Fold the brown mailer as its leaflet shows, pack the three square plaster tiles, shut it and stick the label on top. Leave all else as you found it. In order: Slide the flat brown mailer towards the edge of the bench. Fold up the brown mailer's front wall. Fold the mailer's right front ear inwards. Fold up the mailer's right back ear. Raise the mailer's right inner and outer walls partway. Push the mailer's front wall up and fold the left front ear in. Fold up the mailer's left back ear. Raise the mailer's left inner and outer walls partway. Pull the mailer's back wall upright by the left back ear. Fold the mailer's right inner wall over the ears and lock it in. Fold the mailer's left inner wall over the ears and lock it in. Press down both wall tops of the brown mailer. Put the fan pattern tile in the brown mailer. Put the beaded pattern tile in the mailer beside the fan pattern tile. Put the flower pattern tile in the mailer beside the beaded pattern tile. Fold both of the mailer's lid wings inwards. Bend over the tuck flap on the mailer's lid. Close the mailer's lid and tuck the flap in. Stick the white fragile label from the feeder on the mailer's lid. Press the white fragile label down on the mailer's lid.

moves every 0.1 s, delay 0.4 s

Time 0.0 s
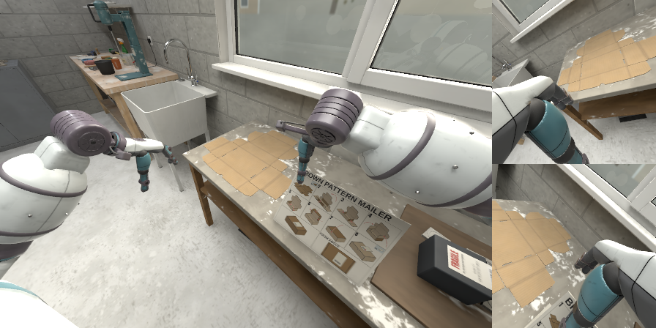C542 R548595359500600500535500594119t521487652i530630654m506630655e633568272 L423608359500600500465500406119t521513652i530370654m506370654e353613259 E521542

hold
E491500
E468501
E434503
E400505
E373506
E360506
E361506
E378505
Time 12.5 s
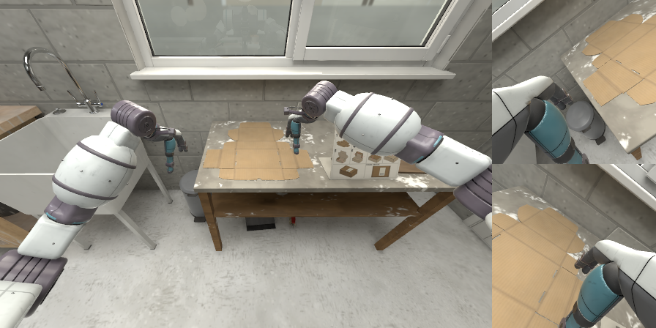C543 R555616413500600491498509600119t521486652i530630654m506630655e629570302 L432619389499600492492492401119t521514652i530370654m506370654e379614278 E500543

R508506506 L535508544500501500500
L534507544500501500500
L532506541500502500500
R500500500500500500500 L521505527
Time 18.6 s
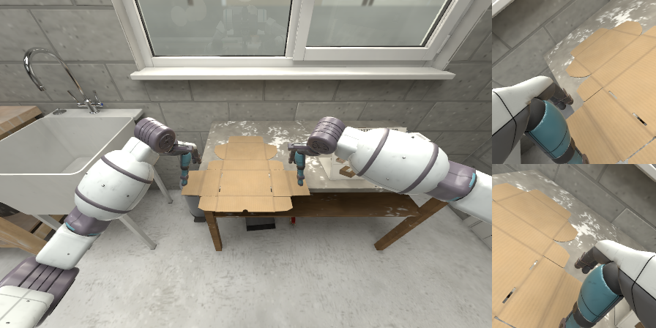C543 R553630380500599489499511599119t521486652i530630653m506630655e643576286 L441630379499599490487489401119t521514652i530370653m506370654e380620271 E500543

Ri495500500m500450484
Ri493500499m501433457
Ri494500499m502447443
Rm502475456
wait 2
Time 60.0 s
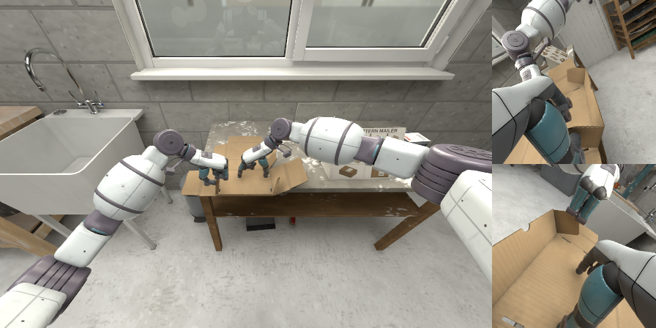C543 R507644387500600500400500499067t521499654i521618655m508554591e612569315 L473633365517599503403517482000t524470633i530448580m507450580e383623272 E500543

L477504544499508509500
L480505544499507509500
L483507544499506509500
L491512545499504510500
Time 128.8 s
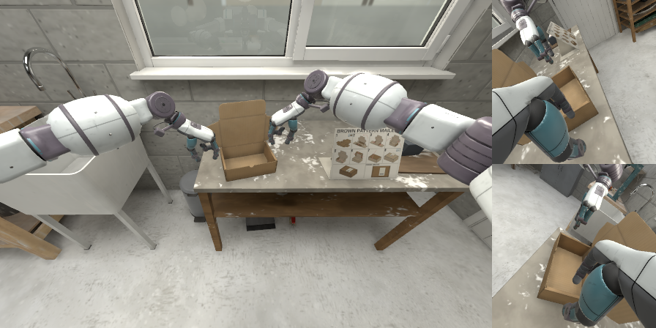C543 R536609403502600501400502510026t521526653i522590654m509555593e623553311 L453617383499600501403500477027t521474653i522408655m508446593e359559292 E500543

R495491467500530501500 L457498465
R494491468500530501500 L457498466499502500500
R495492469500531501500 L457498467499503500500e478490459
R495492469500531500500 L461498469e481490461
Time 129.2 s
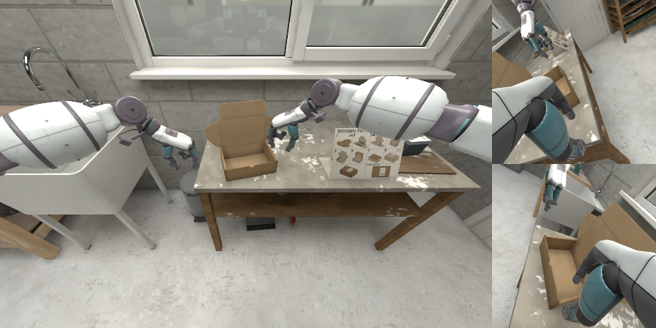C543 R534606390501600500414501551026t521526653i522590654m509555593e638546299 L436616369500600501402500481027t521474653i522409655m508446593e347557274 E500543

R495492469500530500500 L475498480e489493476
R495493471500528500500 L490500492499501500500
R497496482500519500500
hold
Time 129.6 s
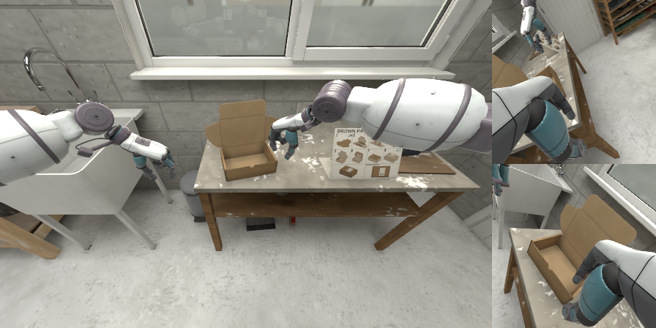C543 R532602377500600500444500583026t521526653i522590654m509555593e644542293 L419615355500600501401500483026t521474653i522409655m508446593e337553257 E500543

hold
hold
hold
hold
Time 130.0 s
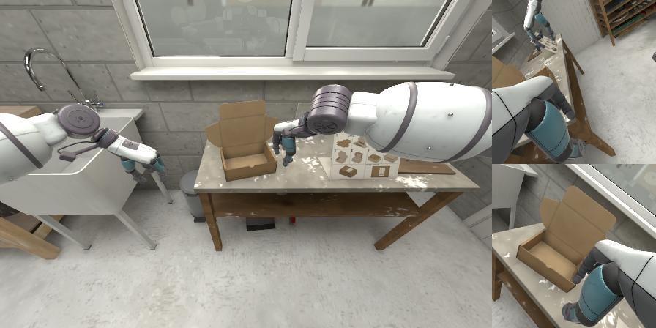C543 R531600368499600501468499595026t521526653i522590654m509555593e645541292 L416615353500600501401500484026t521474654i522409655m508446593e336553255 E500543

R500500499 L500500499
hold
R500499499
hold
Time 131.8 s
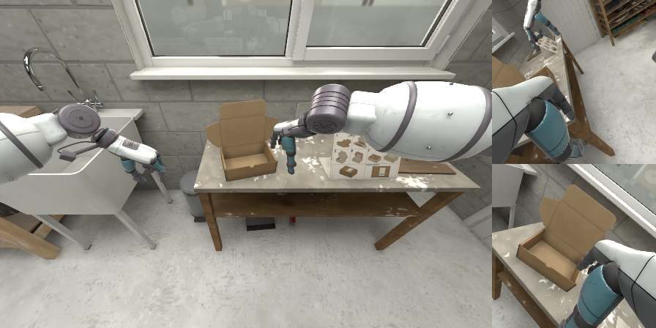C543 R531600368500600501468499595086t521486652i522629653m509555593e644541292 L416615353500600500401500484026t521474654i522409655m508446593e336552255 E500543

Lt500526501i504473501m498479544
Lt500531499i507468498m497440556
Lt500526497i505476497m498429542
Lt500516497i505487497m500454517
Lt500508498i502495499m500477501
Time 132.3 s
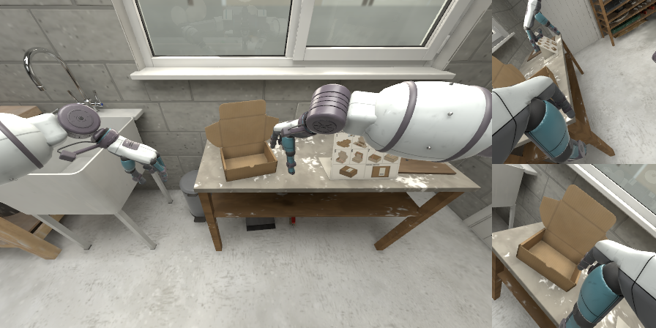C543 R531600368500600501468499595086t521486652i521630653m509555593e644541292 L416615353500600500401500484046t521486655i523395657m507444613e336552255 E500543

Lm500490499
hold
hold
hold
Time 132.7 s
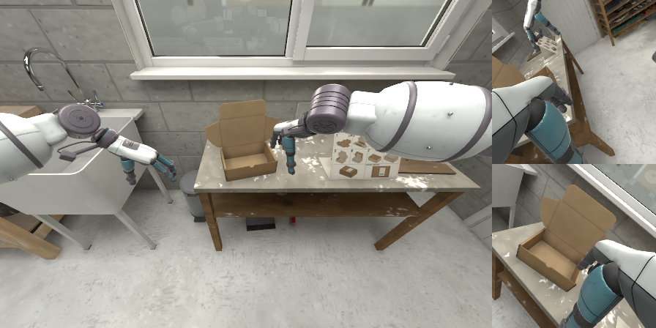C543 R531600368500600501468499595086t521486652i521630653m509555593e644541292 L416615353500600500401500484118t521512652i530370653m506378655e336552255 E500543

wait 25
B501497502
B502493504
B503489506
B503485507
B504482509
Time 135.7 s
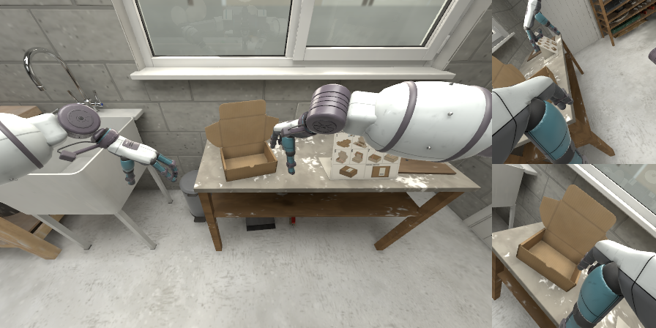C543 R531600368500600501468499595086t521486652i521629653m509555593e645541293 L416615353500600500401500484119t521514652i530370653m506370654e337552255 E500543

B505479511
B507476513
B507473515
B508471516
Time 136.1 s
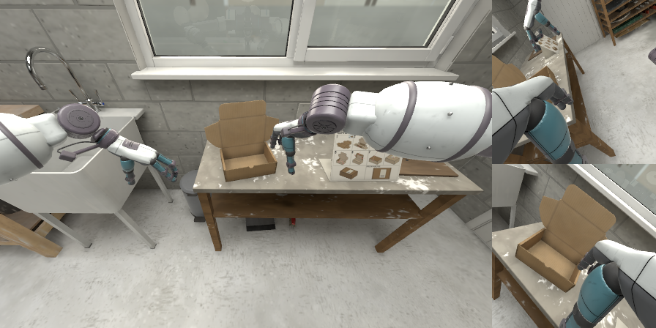C543 R531600368500600500468499595086t521486652i521629653m509555593e645541293 L416615353500600500401500484119t521514652i530370653m506370654e337552254 E500543

B508468517
B509466518
B509464519
B510463520
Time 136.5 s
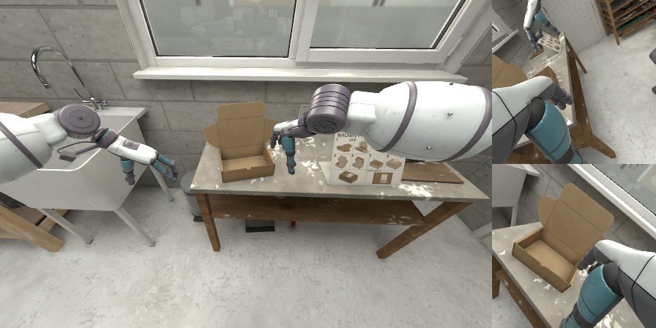C543 R531600368500600500468499595086t521486652i521629653m509555593e646541293 L416615353500600500401500484119t521514652i530370653m506370654e338552254 E500543

B510461521
B511460521
B511459521
B511459522
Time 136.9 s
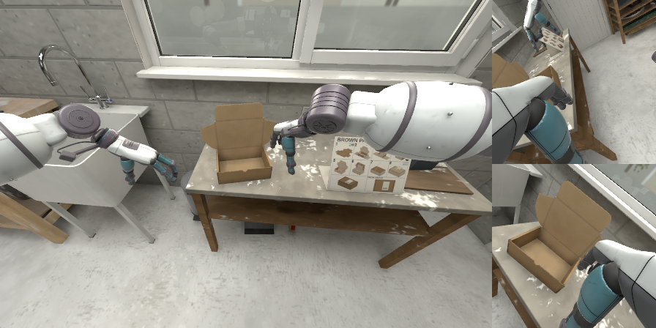C543 R531600368500600501468499595086t521486652i521629653m509555593e646541294 L416615353500600500401500484119t521514652i530370653m506370654e338553254 E500543

B511459522
B511460522
B511460521
L500500500 B510461521
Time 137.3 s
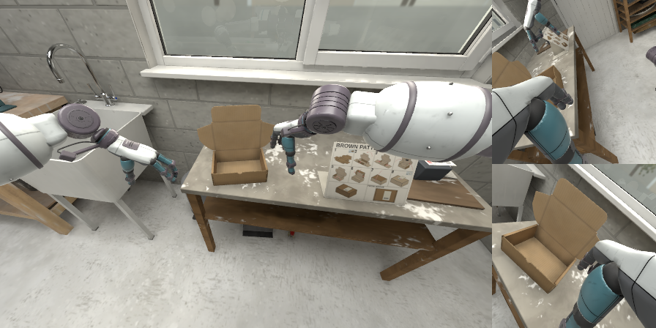C543 R531600368500600501468499595086t521486652i521629653m509555593e646541294 L416615353500600500401500484119t521514652i530370653m506370654e338553254 E500543

B510462520
B510464520
B509465519
B508468517
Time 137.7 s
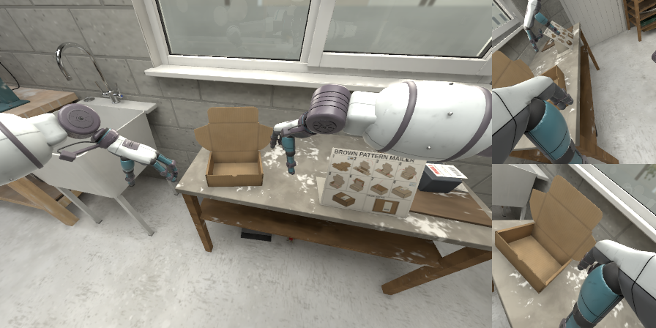C543 R531600368500600500468499595086t521486652i521629653m509555593e646541294 L416615353500600500401500484119t521514652i530370653m506370654e338552254 E500543

B508470516
B507473514
B506475513
B505478511
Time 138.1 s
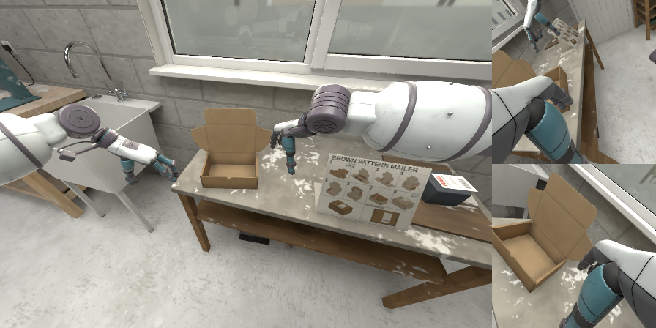C543 R531600368500600500468499595086t521486652i521629653m509555593e645541293 L416615353500600500401500484119t521514652i530370653m506370654e338552254 E500543

B505482510
B504485508
B503489506
B502492504
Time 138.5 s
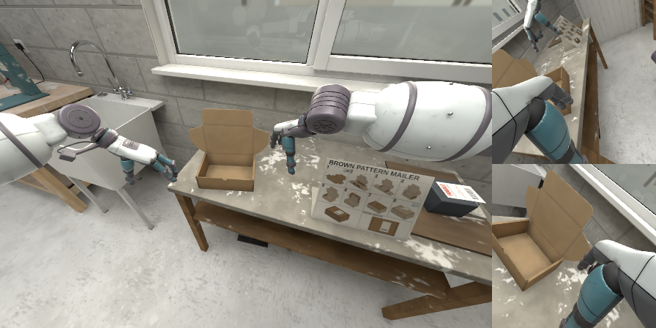C543 R531600368500600500468499595086t521486652i521629653m509555593e645541293 L416615353500600500401500484119t521514652i530370653m506370654e337552254 E500543

B501496503
hold
hold
hold
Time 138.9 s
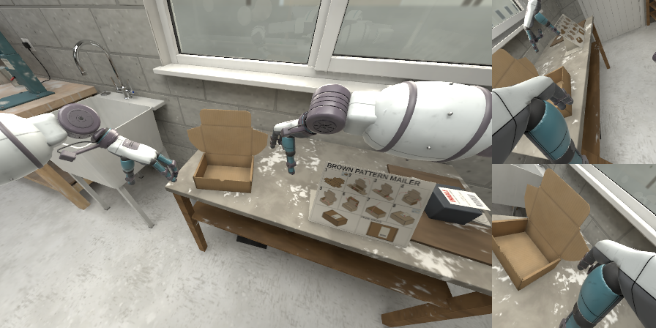C543 R531600368500600500468499595086t521486652i521629653m509555593e644541292 L416615353500600500401500484119t521514652i530370653m506370654e336552255 E500543

hold
hold
hold
E496500
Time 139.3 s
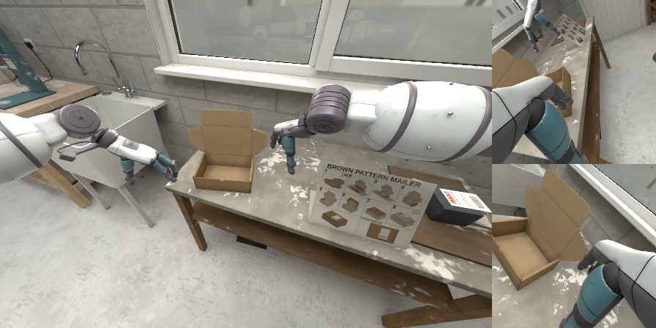C543 R531600368500600501468499595086t521486652i521629653m509555593e645541292 L416615353500600500401500484119t521514652i530370653m506370654e337553255 E500543

E476500
E447500
E421500
E412500
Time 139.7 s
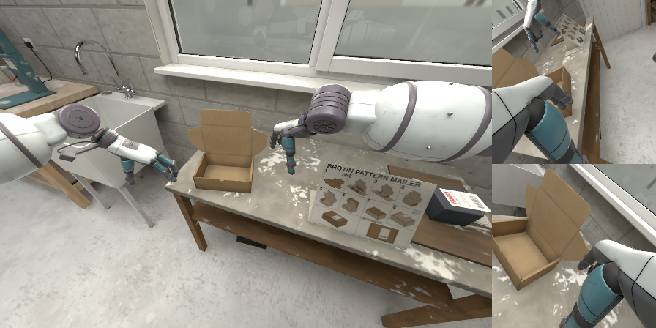C543 R531600368500600501468499595086t521486652i521629653m509555593e644541292 L416615353500600500401500484119t521514652i530370653m506370654e336552255 E500543

E427500
hold
hold
hold
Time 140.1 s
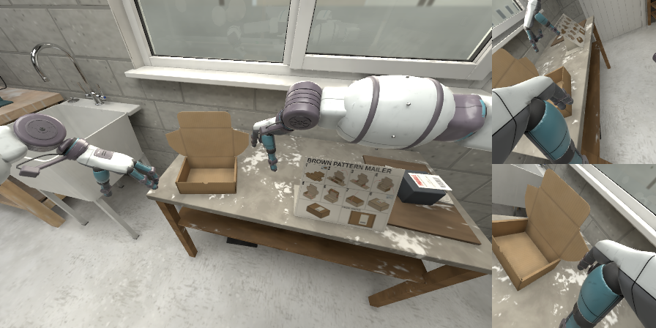C543 R501600371500600500449499586086t521486652i521629653m509555593e628541321 L392615332500600500407500464119t521514652i530370653m506370654e335552220 E488543

hold
hold
hold
hold
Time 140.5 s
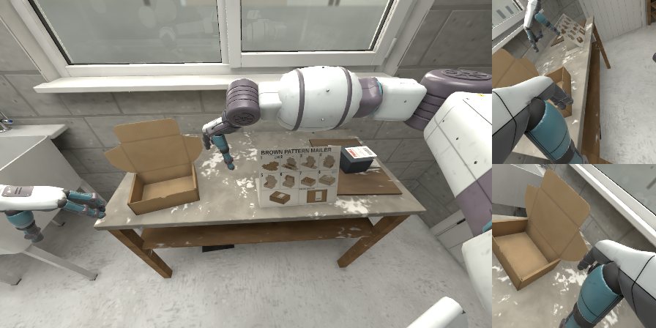C543 R473600369500600500433499574086t521486652i521629653m509555593e607541345 L374615309500600500416500446119t521514652i530370653m506370654e340552187 E476543

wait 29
R502498502500502500500t500505501i500497501 Lt500497501m500501500
R510486514500509500500t500508501i500489502 Lt500491501i500504501m500504500
R521475527500517500500t500511501i500486502 Lt500488501i500507501m500507500
R533472535500515500500t500511501i500486501 Lt500487501i500509501m500510500
R541477535500508499500t500511500i500489500e528490485 Lt500489500i500510500m500511500
R547482534500501499500t500511500i500490500e534490480 Lt500489500i500510500m500511500
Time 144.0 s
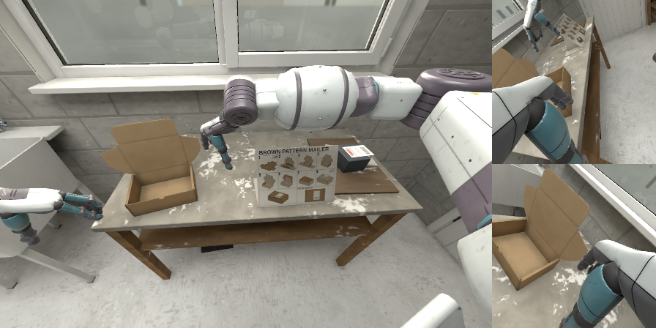C543 R474598371499600500436499577079t521491653i522625654m509555593e608540345 L374615308500600500416500446119t521510653i530371654m506371654e341552186 E476543

R550486533500496500500t500511500i500495500 Lt500489500i500510500m500511500
R552489532500494500500t500505500i500495499 Lt500494500i500510500m500511500
R553491532500493500500t500504500 Lt500498500i501500500m500500501
R553492530500492500500t500503499i500497500e530499476 Lt500491500i500504500m500501500
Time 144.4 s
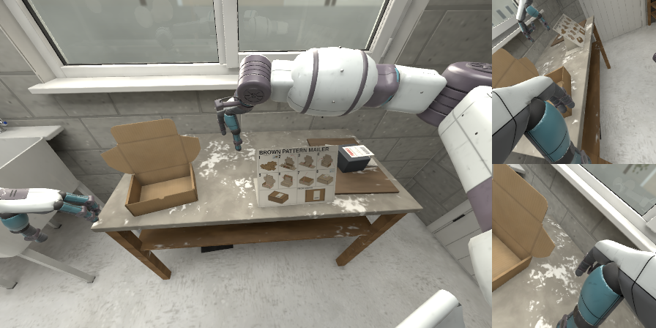C543 R489588385500600500447500585057t521505653i522609655m509555593e618537339 L374615308500600500416500446090t521495653i529385655m506384654e341552186 E476543

R554495529500492500500t500511500i501489501m500500497 Lt500501500i500501500m500502500
R554498527500492500500t500501500i500500499m499500500 Lt500499500i500504500m500505500
R555502525499491500500t499499499m500500501 Li500500499m500501500
R556505523500491500500 Lt501487499i500507500m500503499
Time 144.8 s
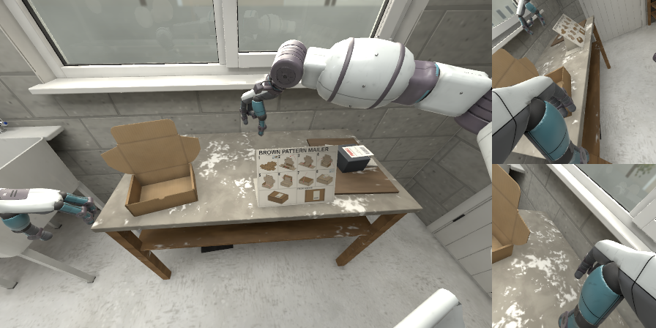C543 R511584398500600500439500579047t522512653i522603654m509555593e632537329 L374615308500600500416500446077t521488653i530391655m506390655e340553186 E476543

R556507521500491500500t500498499 Lt500501500i500501500m500502500
R556509520500490500500t499499500 Lt500499500i500503500
R555510519500490500500e512501487 Lt499507500i500499500
R556510519500490500500t500499500e511500487
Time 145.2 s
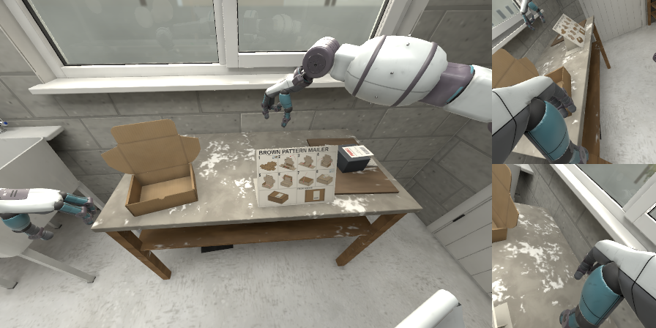C543 R534584409500600500429500570045t521514652i522603653m509555593e642539320 L374615308500600500416500446069t522484653i530395654m506394654e341553186 E476543

R555510519500490500500t501500500e507500492 Lt500503500
R555512518500490499500
R554514518500490499500
R554517517499490499500
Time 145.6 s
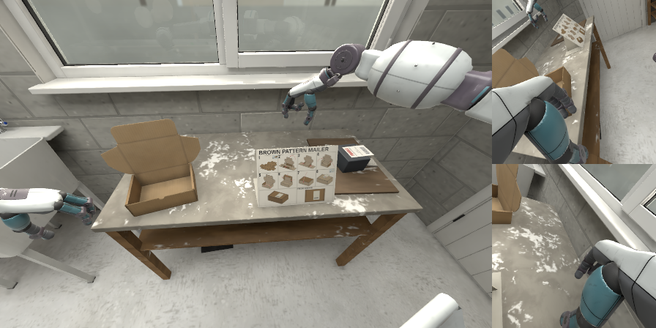C543 R557588417499600500420499560046t520512652i522603653m509555593e648540314 L374615308500600500416500446069t521486653i530397655m506396655e341552186 E476543

R552519517499489500500
R550522515500488500500
R548526514500488499500
R546529513500489499500
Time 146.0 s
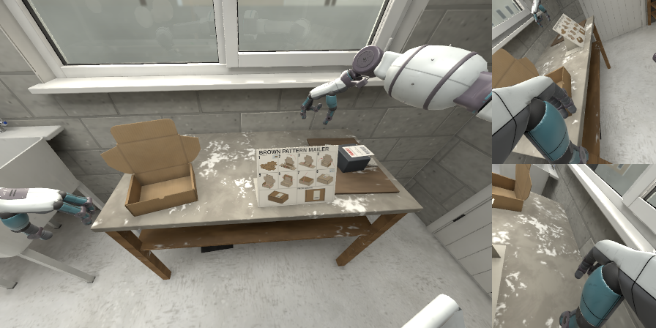C543 R580593425500600500412500547046t521512652i522603653m509555593e649541313 L374615308499600500416500446070t521487653i530396655m506396655e341552186 E476543

R543531512500489499500e484507518
R538534510500489499500e482508518
R531536508500491499500e481510520
R520539505500494499500
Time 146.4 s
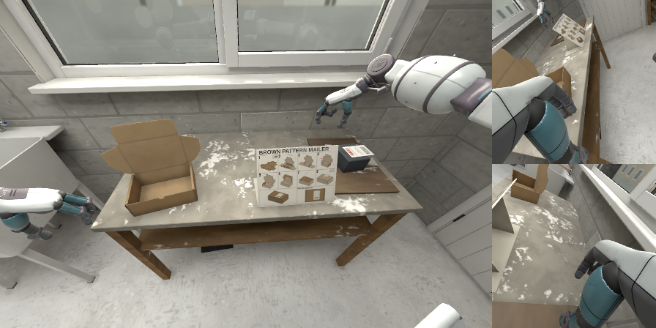C543 R600604431499600500405499532046t521512652i522603653m509555593e645545317 L374615308499600500416500446070t521487653i530396655m506396655e341552186 E476543

R510538503
R503538501
R501535500
R499522500
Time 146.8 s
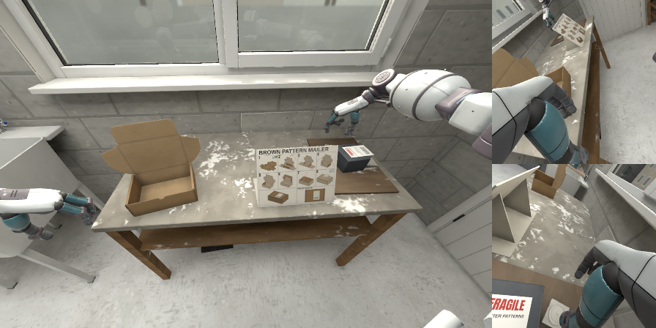C543 R613618434499600500402499519046t521512652i522603653m509555593e638549324 L374615308499600500416500446070t521487653i530396655m506396655e341552186 E476543

hold
R500500500
hold
R501502500
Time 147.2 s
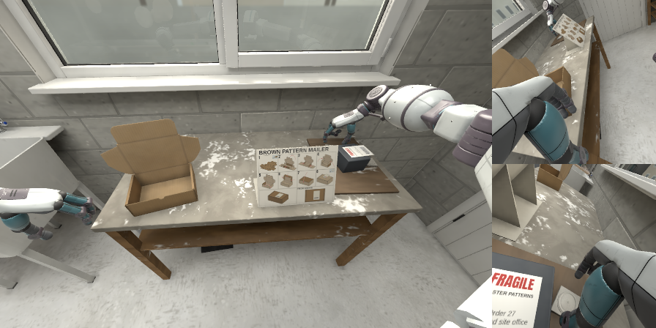C543 R613632434499600500402499519046t521512652i522603653m509555593e635555326 L374615308499600500416500446070t521487653i530396655m506396655e340552186 E476543

R506511504
R510520507500501500500
R508524506
R504520503
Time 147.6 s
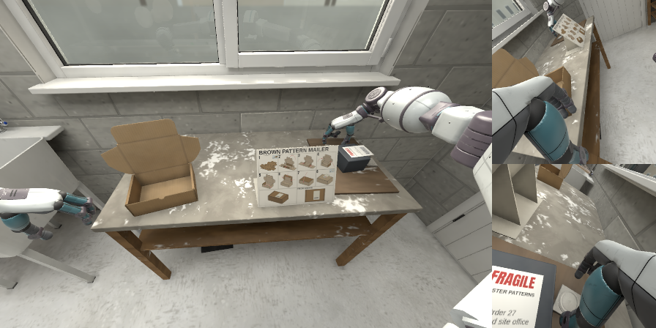C543 R614632435500600500402500519046t521512652i522603653m509555593e635555326 L374615308500600500416500446070t521487653i530396655m506396655e341553186 E476543

R500511500
R500503500
Rt498501500
hold
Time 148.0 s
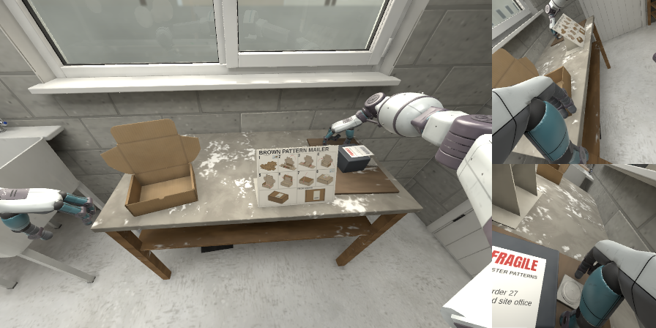C543 R617641436499600500402499520047t521512652i522604653m509555593e629560329 L374615308499600500416500446070t521487653i530396655m506396655e341552186 E476543

R500502500t500501499i500498497
R500504500t501504494i501494492
R500507500t502505493i501495492
R500508500i501496492
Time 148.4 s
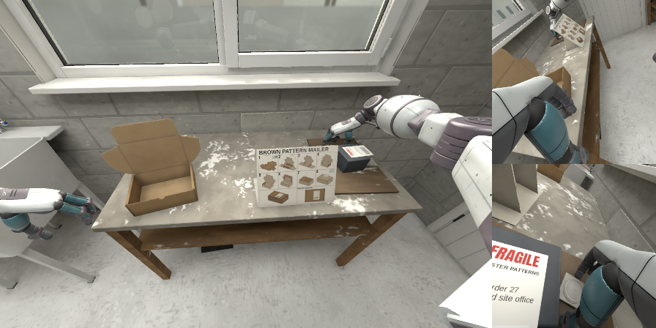C543 R617641437500600500402500520047t521512652i522604653m509555593e629560330 L374615308500600500416500446070t521487653i530396655m506396655e341553186 E476543

R500507500t501504493i501496492
R499507500t502506490i502496492e498500502
R499507500t502505491i501496494
Rt501503495i500499499
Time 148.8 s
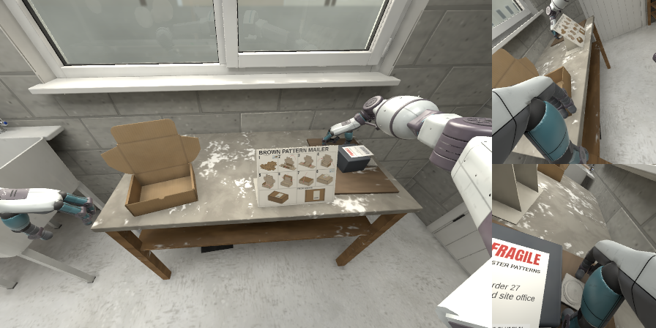C543 R617643437500600500402500520039t522517645i523597644m509555593e629561330 L374615308500600500416500446070t521487653i530396655m506396655e341553186 E476543

R500501500t499501503i500498501m500500499
Rt499502504i500496501m500500496
hold
Rt501504499i501496498m500500496
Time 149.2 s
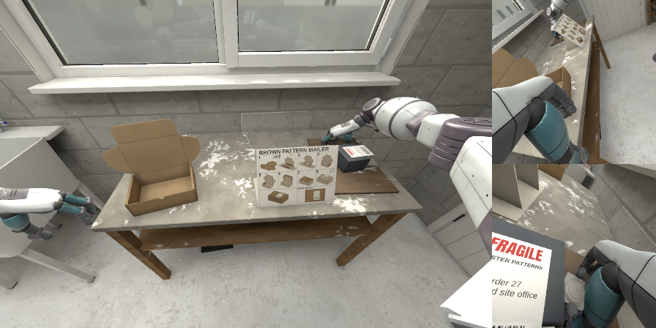C543 R617645436500600500402500520032t524522636i524594636m509555593e628561330 L374615308500600500416500446070t521487653i530396655m506396655e341552186 E476543

R500499501m500500496
R500495501m500500496
R500488500t500504499m500500497
R500480500
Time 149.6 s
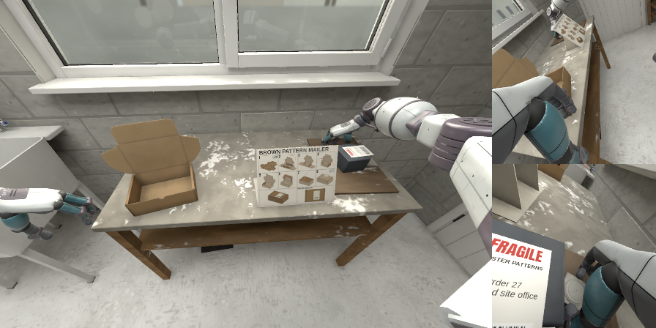C543 R617644437500600500402500520032t523521639i524593637m509555589e628561331 L374615308500600500416500446070t521487653i530396655m506396655e341553186 E476543

R500468500i500497499m500500498
R500458500t500504499i500496499m500500497
R498453499499501500500i500495498m500500497e512478492
R495452498499502500500t500505498i501495498m500501497e513478491
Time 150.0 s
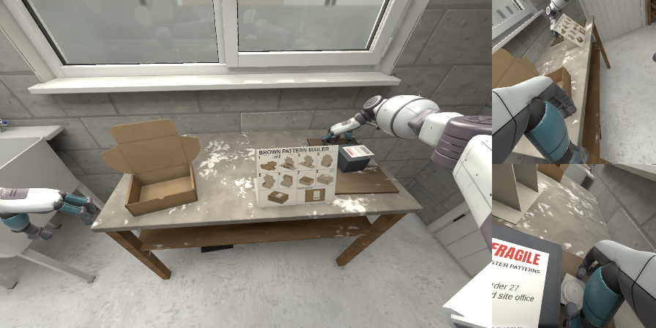C543 R617640437500600500402500520030t523523638i525592636m509555585e630559329 L374615308500600500416500446070t521487653i530396655m506396655e341552186 E476543

R485454496500504500500m500501497e518480486
R474456492500506500500t501507496i501494498e522482479
R462460488500509500500m500500498
R455463486500511501500
